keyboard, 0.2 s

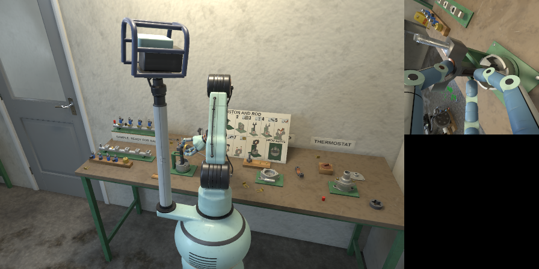R -123 859 1356, -76 61 21, 59 79 -16, 25, tips 0 -37 149, 10 6 147, -10 6 147. Base. Camera 996, -2 49 87, 100 3 0

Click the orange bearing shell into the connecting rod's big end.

> d1 r8 i1 j1 x16
